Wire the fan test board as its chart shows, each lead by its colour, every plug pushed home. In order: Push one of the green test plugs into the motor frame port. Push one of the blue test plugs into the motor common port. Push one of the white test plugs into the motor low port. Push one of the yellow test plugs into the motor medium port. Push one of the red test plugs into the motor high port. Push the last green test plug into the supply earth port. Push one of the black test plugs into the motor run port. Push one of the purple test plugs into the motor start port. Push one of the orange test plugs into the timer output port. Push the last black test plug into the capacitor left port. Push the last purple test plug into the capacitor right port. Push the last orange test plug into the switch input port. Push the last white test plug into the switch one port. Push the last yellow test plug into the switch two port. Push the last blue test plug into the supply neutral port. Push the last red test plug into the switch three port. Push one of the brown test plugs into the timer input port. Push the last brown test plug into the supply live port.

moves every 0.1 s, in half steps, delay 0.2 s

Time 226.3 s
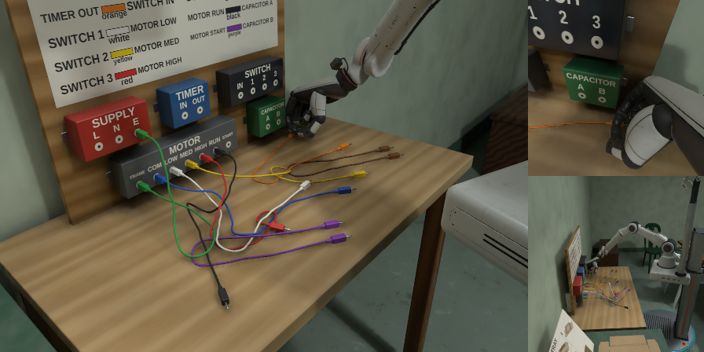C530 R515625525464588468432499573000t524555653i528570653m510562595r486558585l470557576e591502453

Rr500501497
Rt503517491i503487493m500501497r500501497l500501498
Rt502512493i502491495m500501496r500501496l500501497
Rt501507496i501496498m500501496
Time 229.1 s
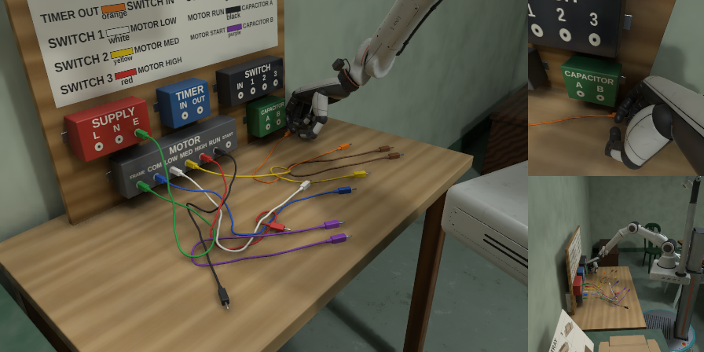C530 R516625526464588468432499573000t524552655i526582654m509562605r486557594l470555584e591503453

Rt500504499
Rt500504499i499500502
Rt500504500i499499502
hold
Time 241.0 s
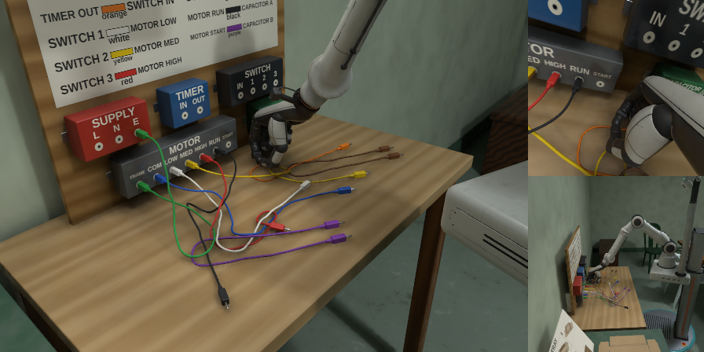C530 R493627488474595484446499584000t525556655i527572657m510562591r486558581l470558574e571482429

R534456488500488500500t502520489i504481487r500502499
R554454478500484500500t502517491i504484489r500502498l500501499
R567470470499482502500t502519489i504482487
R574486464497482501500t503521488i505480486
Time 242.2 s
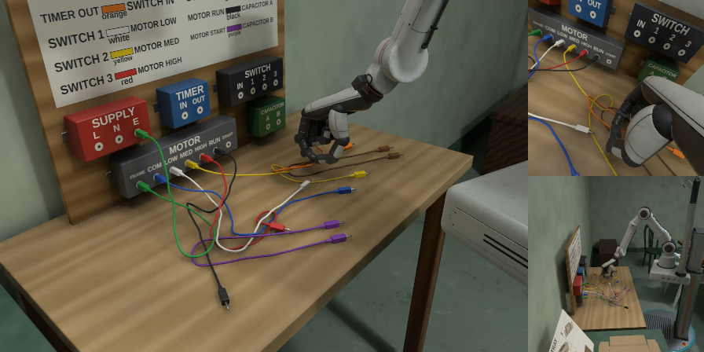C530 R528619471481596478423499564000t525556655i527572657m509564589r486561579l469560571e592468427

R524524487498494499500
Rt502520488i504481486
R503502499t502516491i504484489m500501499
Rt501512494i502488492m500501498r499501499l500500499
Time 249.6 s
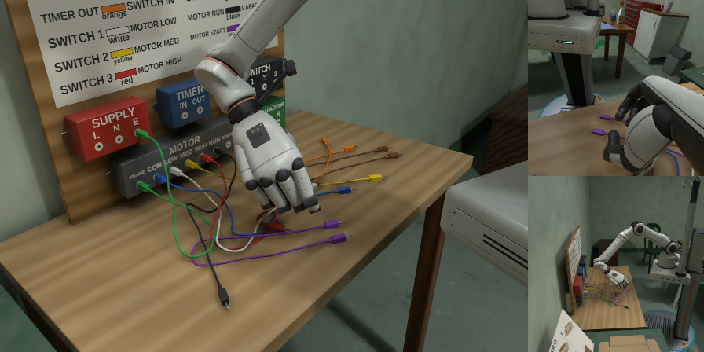C530 R520612420547587511522500403010t525544655i525589656m509562605r486557594l470555585e547492410

R503502499
hold
hold
R518506502
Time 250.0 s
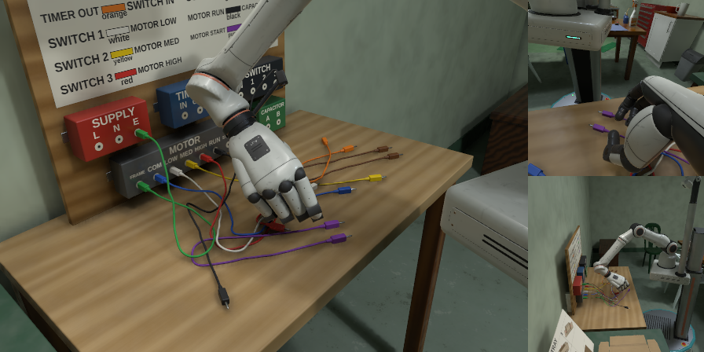C530 R520615420548587513528499404010t525544655i525589656m509562605r486557594l470555585e546494409

R532516505
R539524505
R535528504
R527530501
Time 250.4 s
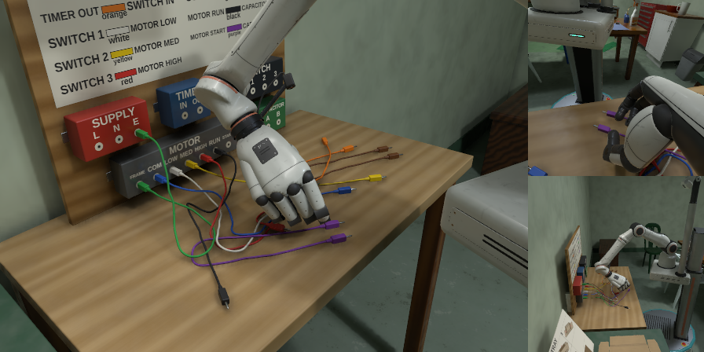C530 R525618421548587513528500404010t525544655i525589656m509562605r486557594l470555585e547493411

R518526502
R509516505
R504508508
R501502511
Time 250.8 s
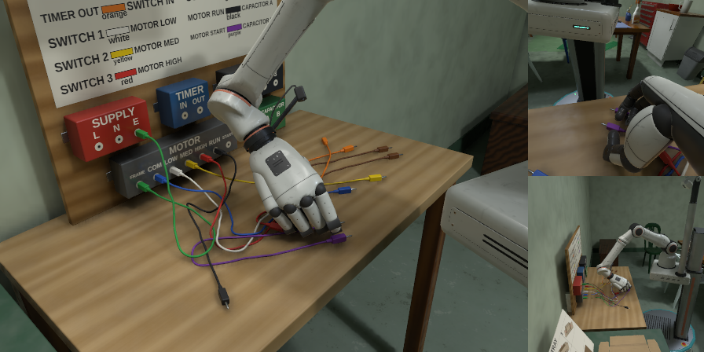C530 R529624422548587513528499404010t525544655i525589656m509562605r486557594l470555585e547495412

R500500513
R500504506
R502510501
R501510498
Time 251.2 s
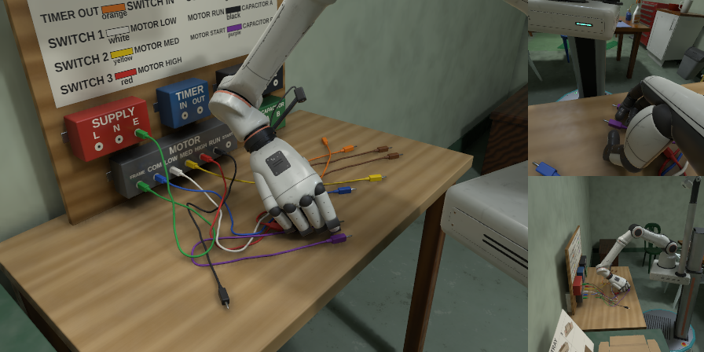C530 R528625424548587513528499404010t525544655i525589656m509562605r486557594l470555585e547497414

hold
R503502499
Rt499500500
hold
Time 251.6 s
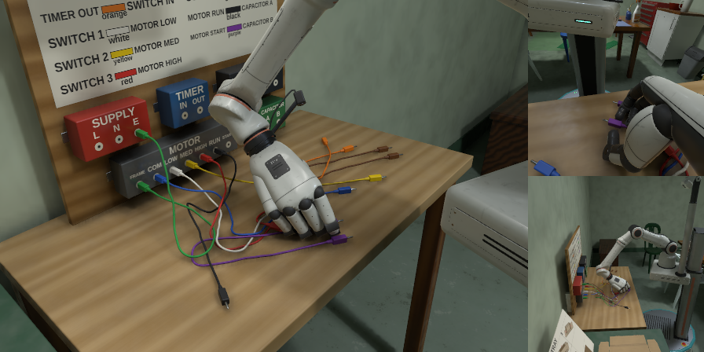C530 R528626424548587513528499404010t525544654i525589656m509562605r486557594l470555585e546497414

Rt498500500
Rt499502500i500498500
Rt499504500i500496500
hold
Rt499503500i500496500
Rt499503501i500496501
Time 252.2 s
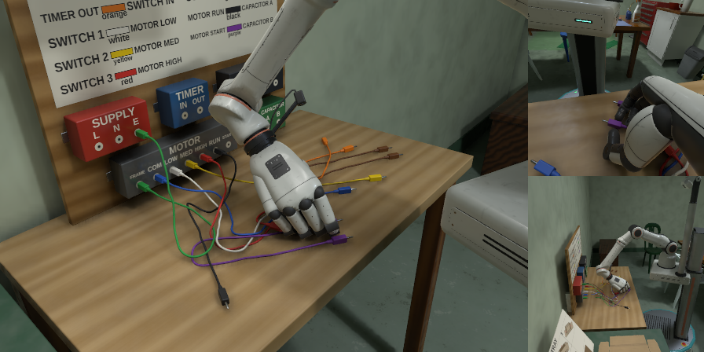C530 R528626424547587513528500404005t525547654i525586656m509561605r486557594l470555585e546497414

Ri500496501
Rt499503500i500495500
Rt499504500i501495500
Ri500498500
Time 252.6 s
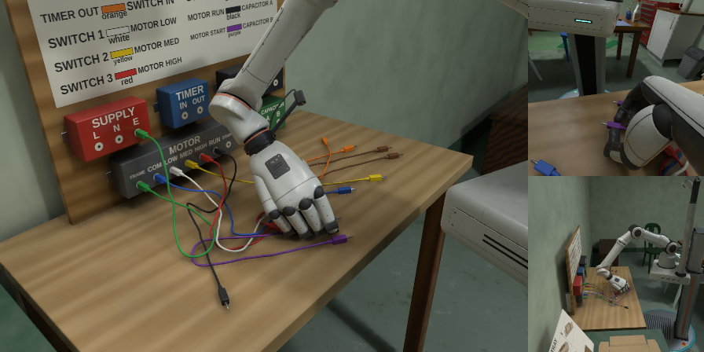C530 R528626424547587513528500404001t525550655i526582657m509561605r486557594l470555585e546497414

Rt500506497i501494496m500500498r500500498l501500498
Rt501513493i503487492m500500496r500500496l501500496
Rt502519489i504481488m500500495r500500496
Rm500500495r500500496l501501496
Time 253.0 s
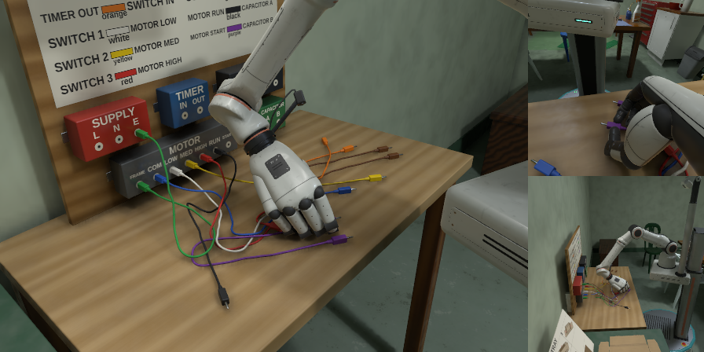C530 R528626424547587513528500404000t526552654i526580656m509562603r486557592l470555583e546497414

Rt502519491i503480489m500500495r500500496l501501496
Rm500500496r500500496
Rm500500496r500501496l500501497
Rt502520490m500500496r500501496l500501497
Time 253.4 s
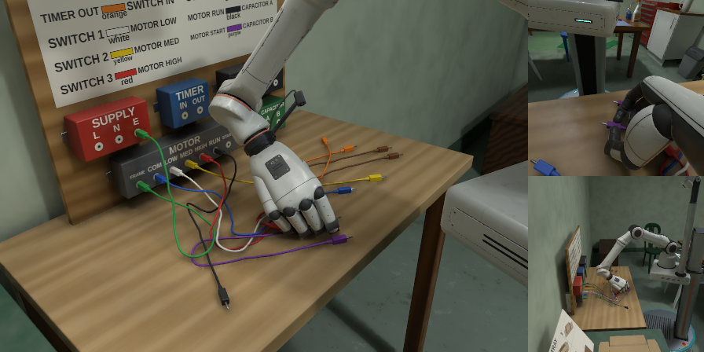C530 R528626424547587513528500404000t526552654i526579656m509562596r486557587l470556578e546497414

Rm500500496r500501496l500501497
Rm500501496r499501496l500501497
hold
Rm500502498r499502498l500501498
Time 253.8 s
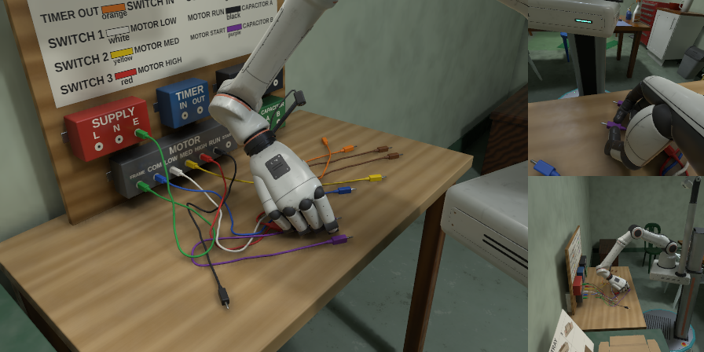C530 R528626424547587513528499404000t526552654i526579656m509562591r486558582l470558574e546497414

R503500499
R503492499
R503484499r500502499
R502476501t502518490i504482489m500500499l500501500
R502470501500502500500t501514493i503486492m500501498r500502498l500501499
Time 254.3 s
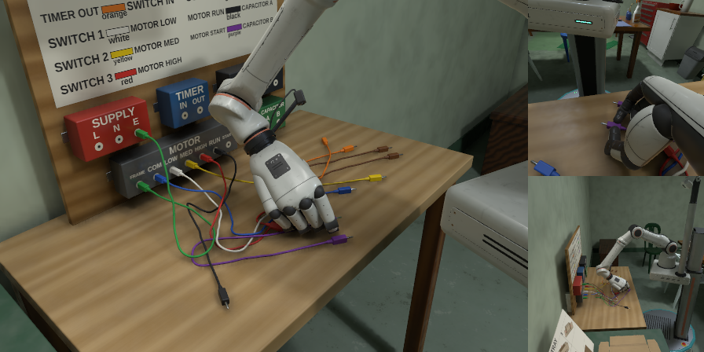C530 R528624424547587513528499404000t525552654i526579657m509564589r486560580l469559572e547496413

R503470499501510498500t500509496i502490495m500501498
R504470499501520498500t500508496i502491495
R503468503501528496500m500500501
R505466504501532496500t501509496i502490495m500499501r500500501
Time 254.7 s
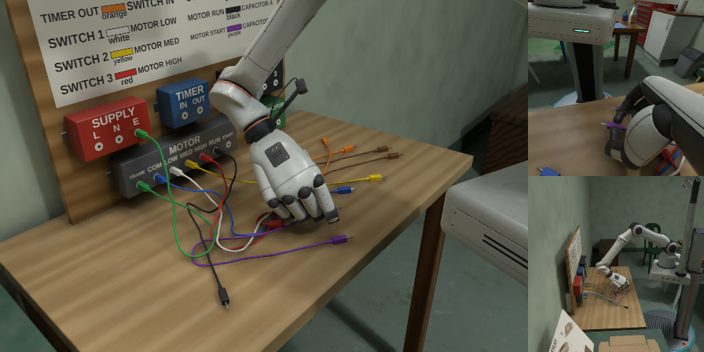C530 R528619424549587510521500402000t525552654i526580657m509565587r486562578l468560571e550492414

R503464503501534496500
R502462505501536496500t501511495i502488494l501499501
R502466507501536496500t501514493i502486492m500500501
R502468507501536496500t502516493i503484491
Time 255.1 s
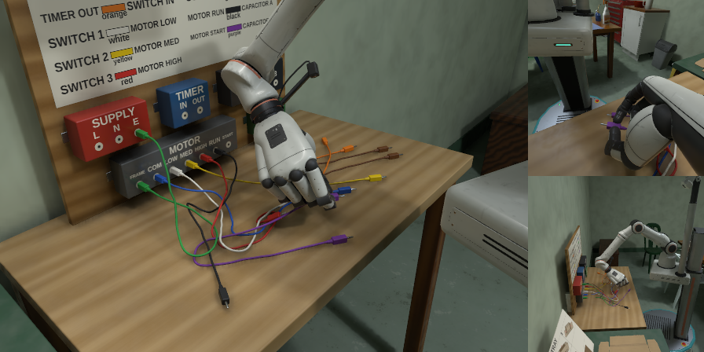C530 R529611424553585499495501400000t525552654i526579657m509564588r486561579l468560572e555488417

R499472508499536496500t503518491i504482489
R499476510499536496500t502519490i503481488
R498480512500536494500t502519490
R498480512502536494500
